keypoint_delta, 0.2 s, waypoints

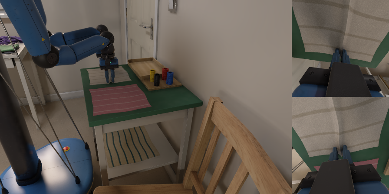R -192 437 988, 0 100 0, 95 0 32, 19. L -258 437 1196, 0 100 0, -95 0 -32, 11. Base. Camera 1251, 1 48 88, 100 -1 0

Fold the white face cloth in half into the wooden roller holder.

R501500500505500502494500499 L500500501505499500494500496 B500500500
